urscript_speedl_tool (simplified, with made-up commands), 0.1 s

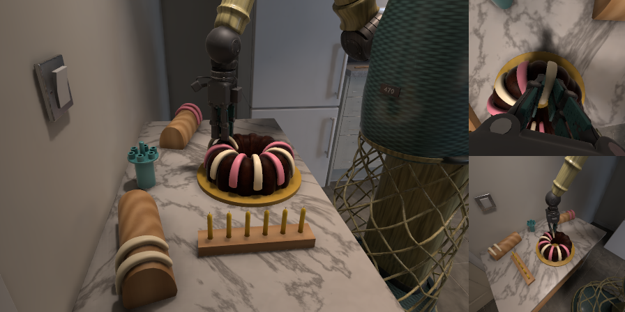R -28 337 798, -1 100 1, 39 0 92, 18. Base. Camera 462, 1 46 89, 100 -2 0

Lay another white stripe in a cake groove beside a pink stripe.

speedl(in_tool([-0.007, 0.002, 0.014, 0.00, 0.00, 0.00]), a=5)
rq_move(224)
set_base([0.000, 0.000, 0.00])
